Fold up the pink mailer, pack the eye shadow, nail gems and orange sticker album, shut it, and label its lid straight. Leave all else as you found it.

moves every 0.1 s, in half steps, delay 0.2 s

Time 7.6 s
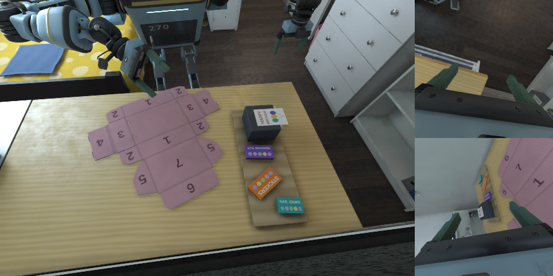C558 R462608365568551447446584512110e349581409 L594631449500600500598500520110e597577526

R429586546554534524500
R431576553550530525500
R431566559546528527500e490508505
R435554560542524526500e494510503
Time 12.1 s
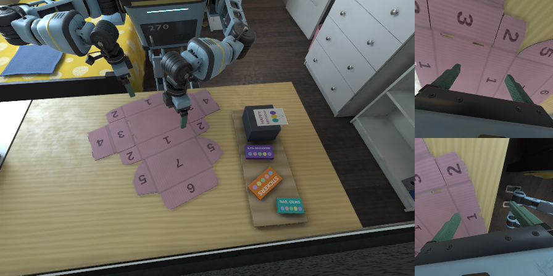C558 R419642402500600500453500588110e343585412 L472644362489599494549500413101e532602421

hold
hold
hold
R500508500500500500474 L499520499
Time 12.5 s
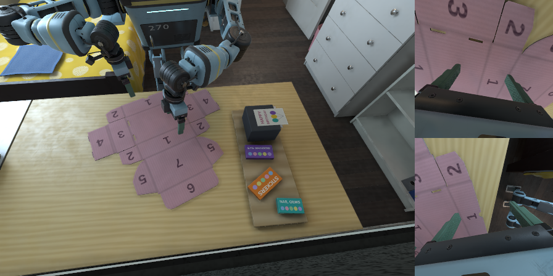C558 R420641402500600500453500588110e343585412 L470650361488599493547500412101e529605421

R500516500500500500460 L497538497
R500522500500500500460 L497544497
R500524500500500500460 L497536497
R500526500500500500466 L497530500e499508501
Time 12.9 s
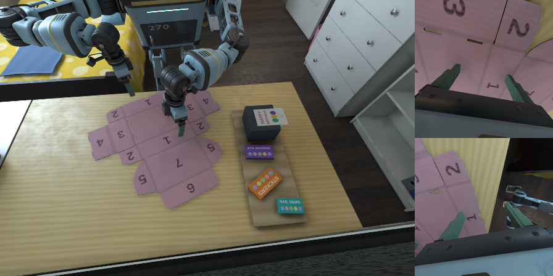C558 R420644402500600500453500588075e343587412 L470656360488599493547500412101e528608422

R500526500500500500460 L500522500
R500526500500500500473 L500522500
R500526497500500500468
R501526499
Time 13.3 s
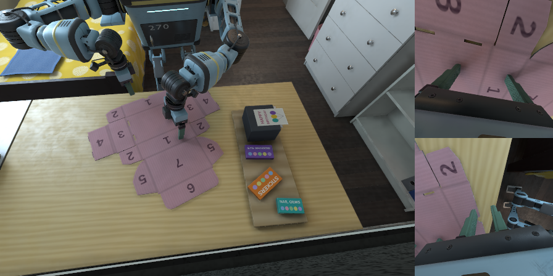C558 R420650402500600500453500588019e343590412 L470658360488599493547500412100e528608422

R500526497
R500528497
R500530497
R500528497
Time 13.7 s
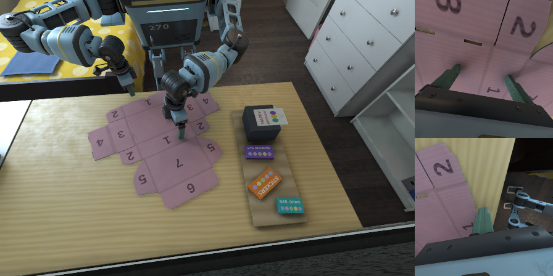C558 R420655402500600500453500588000e343592412 L470658360488599493547500412100e528608422

R500526497
R501516499
R501512499500500500500
R501512499500500500500
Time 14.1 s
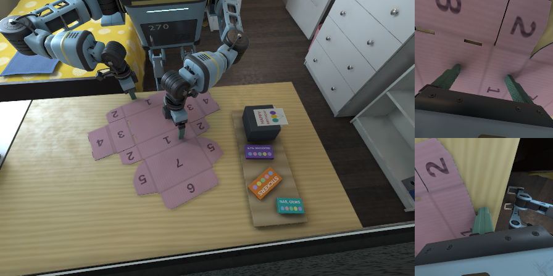C558 R420659402500600500453500588000e344594411 L470658360488599493547500412100e527608422

hold
R503512497
R507508490e504496496
R512504481
R516502474
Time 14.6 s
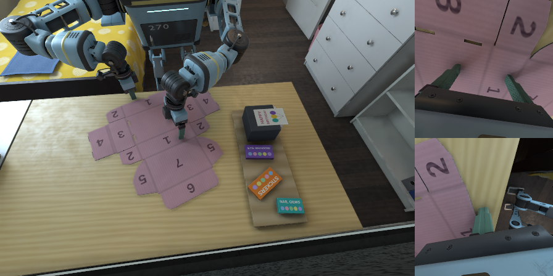C558 R420659402499600500453500588000e344594411 L470658360488599493547500412100e527608422

R511502480
R507496487
R507488487
R507478487
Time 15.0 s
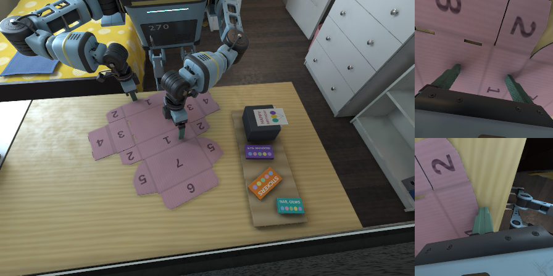C558 R421659400499600501453499588000e346593410 L470658360488599493547500412100e528608422

R510472487
R511466483
R514464480
R515464478
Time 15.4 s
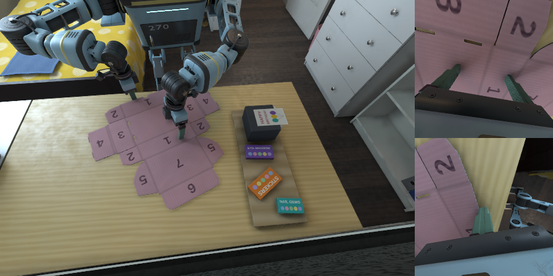C558 R421655398498600501453498588000e347591409 L470658360488599493548500412100e528608422

R518466475
R519468471
R522472468
R523476464e518484490
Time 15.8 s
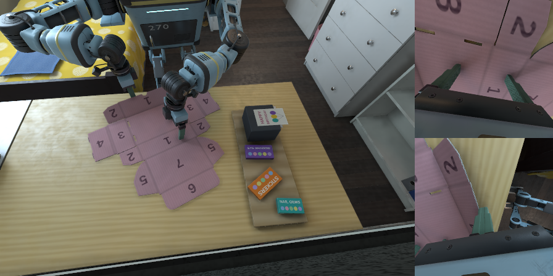C558 R423649396498600501453498588000e348589408 L470658360488599493548500412100e528608422

R523482464e518486490
R523494464e522494488
R523506461e524504487
R524514457e524502487
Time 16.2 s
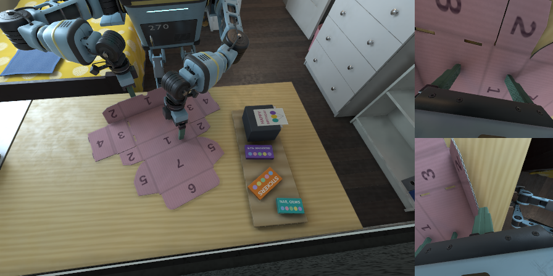C558 R426643390499600500453499588000e352586406 L470658360488599493548500412100e528608422

R524516454e528504485
R525518453
R524528454
R521536457
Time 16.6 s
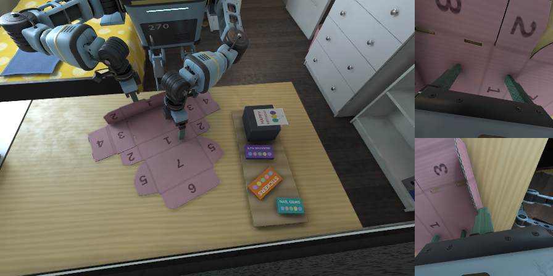C558 R432644380500600500453500588000e359587402 L470658360488599493548500412100e527608422

R517542464
R512550473
R508556480
R505554483
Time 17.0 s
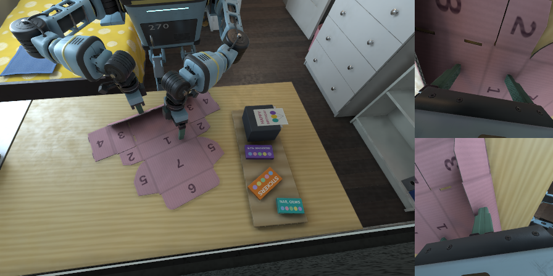C558 R436650373500600500453500588000e364590400 L470658360488599493548499412100e527608422

R501542490
R493518504
R484494523
R472476550e459482517
